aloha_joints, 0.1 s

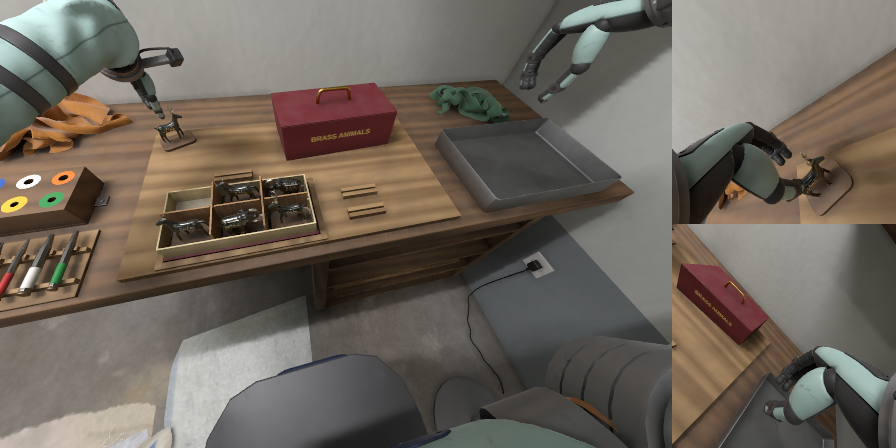R joints 113 114 -72 112 126 -90 53, 470 -410 245, 0 0 -100, 100 0 0, 23, tips 13 21 105, 17 57 105, 4 58 105. L joints 97 45 -62 59 78 -94 89, 751 225 103, 6 3 -100, -90 -42 -7, 29, tips 13 -18 104, 18 -60 105, 4 -60 105. Torso joints 151. Base. Camera 201 -22 397, 51 -18 -84, -24 -97 6
[1.701, 0.779, -1.079, 1.036, 1.364, -1.634, 1.555, 0.36, 0.013, -0.018, 0.104, 0.018, -0.060, 0.105, 0.004, -0.060, 0.105, 1.977, 1.994, -1.257, 1.951, 2.196, -1.572, 0.927, 0.29, 0.013, 0.021, 0.105, 0.017, 0.057, 0.105, 0.004, 0.058, 0.105, 0.151, 0.000, 0.000, 0.000]

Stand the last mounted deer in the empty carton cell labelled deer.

[1.667, 0.774, -1.085, 1.041, 1.331, -1.597, 1.558, 0.37, 0.013, -0.018, 0.105, 0.018, -0.061, 0.105, 0.004, -0.060, 0.105, 1.977, 1.994, -1.257, 1.950, 2.196, -1.572, 0.927, 0.29, 0.013, 0.021, 0.105, 0.017, 0.057, 0.105, 0.004, 0.058, 0.105, 0.151, 0.000, 0.000, 0.000]
